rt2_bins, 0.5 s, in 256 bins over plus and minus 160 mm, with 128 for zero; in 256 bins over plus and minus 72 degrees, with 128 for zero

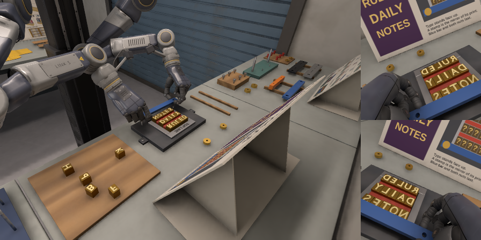R 313 1 892, 0 32 -95, 100 -1 -1, 7, tips 18 31 107, 19 61 109, 6 45 63, -10 42 56, -22 42 51. L 316 147 892, 0 -31 -95, -100 0 0, 7, tips 18 -31 107, 19 -61 108, 6 -45 63, -10 -42 56, -22 -42 51. Base. Camera 771 -351 1305, -51 62 -59, 75 66 5

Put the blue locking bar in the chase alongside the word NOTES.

0 128 130 126 128 128 129 255 128 128 128 128 128 128 128 128 128 128 128 128 128 128 128 128 129 125 127 128 129 255 128 128 128 128 128 128 128 128 128 128 128 128 128 128 128 128 128 128
